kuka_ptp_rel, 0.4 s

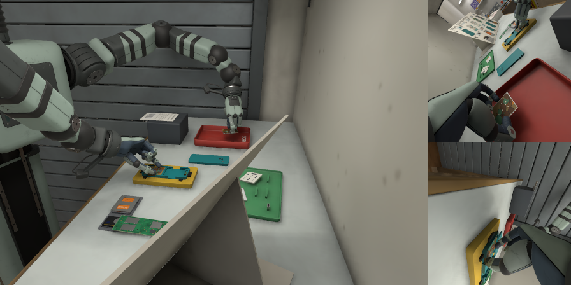R joints 116 5 46 129 -6 45 -123, 382 109 29, 74 21 -63, -27 96 1, 13, tips 13 21 105, 13 56 106, 6 37 62, -8 33 55. L joints 139 67 22 86 36 -42 -119, 474 410 35, 1 0 -100, -52 85 -1, 22, tips 13 -15 91, 14 -63 92, 5 -38 53, -8 -36 47. Torso joints 671. Base. Camera 773 -390 376, -37 83 -41, 91 41 1

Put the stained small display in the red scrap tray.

R: PTP_REL {A1 0.01, A2 -0.03, A3 0.02, A4 0.03, A5 0.03, A6 0.05, A7 0.03}
R: GRIP(13.4)
R: SET_thumb({thumb_x 0.1, thumb_y 1.0, thumb_z -0.2})
L: PTP_REL {A1 -0.69, A2 -0.18, A3 -0.15, A4 -0.95, A5 -0.56, A6 -0.58, A7 -0.34}
L: GRIP(6.7)
